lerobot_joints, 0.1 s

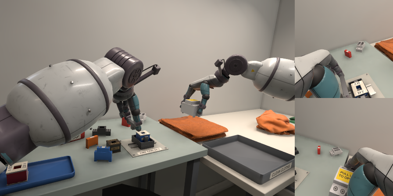R joints 89 67 -46 108 -106 65 -137, 765 -331 135, 1 35 -94, 100 0 1, 77, tips 22 11 154, 29 112 158, 6 105 155. L joints 92 30 -55 112 43 -83 72, 761 -34 97, 1 -35 -94, -100 -1 -1, 34, tips 21 -21 153, 21 -95 155, 9 -55 79. Torso joints 363. Base. Camera 215 243 301, 84 -51 -18, -51 -86 6
{"right_j1.pos": 88.9, "right_j2.pos": 66.8, "right_j3.pos": -46.0, "right_j4.pos": 107.7, "right_j5.pos": -106.3, "right_j6.pos": 64.6, "right_j7.pos": -137.5, "right_grip.pos": 65, "right_thumb_x.pos": 21.8, "right_thumb_y.pos": 10.8, "right_thumb_z.pos": 153.6, "right_index_x.pos": 28.7, "right_index_y.pos": 111.6, "right_index_z.pos": 158.1, "right_middle_x.pos": 5.8, "right_middle_y.pos": 104.8, "right_middle_z.pos": 155.4, "left_j1.pos": 92.2, "left_j2.pos": 30.5, "left_j3.pos": -55.3, "left_j4.pos": 111.6, "left_j5.pos": 42.7, "left_j6.pos": -83.2, "left_j7.pos": 71.5, "left_grip.pos": 28, "left_thumb_x.pos": 21.5, "left_thumb_y.pos": -20.7, "left_thumb_z.pos": 153.1, "left_index_x.pos": 21.3, "left_index_y.pos": -94.9, "left_index_z.pos": 154.7, "left_middle_x.pos": 8.9, "left_middle_y.pos": -54.7, "left_middle_z.pos": 79.1, "t1.pos": 363.1, "forward.pos": 0.0, "left.pos": 0.0, "turn_left.pos": 0.0}

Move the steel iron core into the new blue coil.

{"right_j1.pos": 89.1, "right_j2.pos": 66.8, "right_j3.pos": -46.0, "right_j4.pos": 107.9, "right_j5.pos": -106.3, "right_j6.pos": 64.8, "right_j7.pos": -137.3, "right_grip.pos": 52, "right_thumb_x.pos": 24.8, "right_thumb_y.pos": 53.8, "right_thumb_z.pos": 145.5, "right_index_x.pos": 28.6, "right_index_y.pos": 101.6, "right_index_z.pos": 159.1, "right_middle_x.pos": 6.1, "right_middle_y.pos": 88.9, "right_middle_z.pos": 153.3, "left_j1.pos": 92.6, "left_j2.pos": 26.8, "left_j3.pos": -56.9, "left_j4.pos": 110.4, "left_j5.pos": 40.2, "left_j6.pos": -83.8, "left_j7.pos": 73.3, "left_grip.pos": 16, "left_thumb_x.pos": 23.2, "left_thumb_y.pos": -43.2, "left_thumb_z.pos": 149.0, "left_index_x.pos": 24.4, "left_index_y.pos": -72.8, "left_index_z.pos": 150.6, "left_middle_x.pos": 8.9, "left_middle_y.pos": -54.8, "left_middle_z.pos": 78.9, "t1.pos": 362.2, "forward.pos": -0.1, "left.pos": 0.0, "turn_left.pos": 0.0}
